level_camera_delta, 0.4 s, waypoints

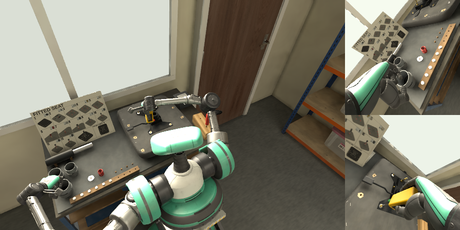R -132 905 904, 9 99 8, -35 -4 94, 35, tips 14 21 124, 20 71 126, 4 71 125, -12 71 122, -28 86 110. L -534 1007 475, -1 100 0, 3 0 -100, 10, tips 17 -29 106, 18 -65 107, 6 -43 74, -10 -40 66, -21 -39 59. Base. Camera 1914, 1 71 71, 100 -2 0

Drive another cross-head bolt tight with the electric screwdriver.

R500507501499501499485t503540485i500476492m501486495r501493498l500500500 L499500501500500500501t500500500i500500500m500500499r500500499l499500500 B500500500
